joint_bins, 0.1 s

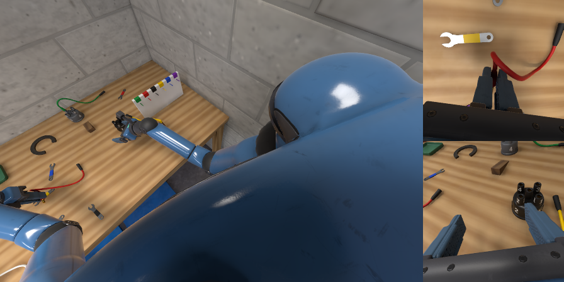R joints -25 19 88 21 -48 157, 645 114 98, 65 60 -48, 68 -73 0, 94. L joints 36 38 72 11 -109 149, 563 518 76, 12 -14 -98, 1 -99 14, 11. Torso joints 616. Base. Camera 79 -37 721, 35 -27 -90, -60 -80 0

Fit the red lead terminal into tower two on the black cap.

127 129 129 126 125 131 255 130 125 138 142 124 125 0 128 128 128 128
